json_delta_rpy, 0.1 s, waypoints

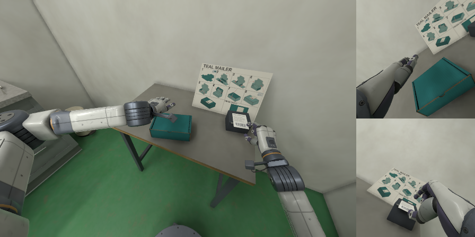R 492 -324 928, 82 5 -57, 57 -15 81, 20, tips 15 22 124, 15 71 126, 6 43 74, -10 40 66, -22 39 59. L 558 73 955, 31 -4 -95, -93 21 -31, 28, tips 62 -100 76, 26 -140 100, 4 -147 108, -17 -138 104, -38 -118 90. Base. Head 0 43. Camera 133 -1 1342, 73 0 -68, -1 -100 0

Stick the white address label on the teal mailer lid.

{"right": {"position": {"x": 3.0, "y": -0.5, "z": -3.5}, "rotation": {"roll": 0.0, "pitch": 0.2, "yaw": 0.0}, "thumb": {"thumb_x": -0.1, "thumb_y": 0.1, "thumb_z": 0.0}, "index": {"index_x": 0.7, "index_y": 0.4, "index_z": 0.0}, "middle": {"middle_x": -0.1, "middle_y": 0.1, "middle_z": 0.2}, "ring": {"ring_x": 0.0, "ring_y": 0.0, "ring_z": 0.1}, "little": {"little_x": 0.1, "little_y": 0.0, "little_z": -0.2}}, "left": {"position": {"x": 3.4, "y": 3.3, "z": -1.6}, "rotation": {"roll": 0.2, "pitch": 0.5, "yaw": -2.0}, "thumb": {"thumb_x": -6.7, "thumb_y": -3.1, "thumb_z": -0.2}, "index": {"index_x": 0.0, "index_y": -3.0, "index_z": -2.8}, "middle": {"middle_x": 0.0, "middle_y": -5.4, "middle_z": -5.5}, "ring": {"ring_x": -1.0, "ring_y": -6.0, "ring_z": -6.0}, "little": {"little_x": -1.4, "little_y": -4.4, "little_z": -5.5}}, "base": {"forward": -0.1, "left": -0.1, "turn_left": 0.1}}
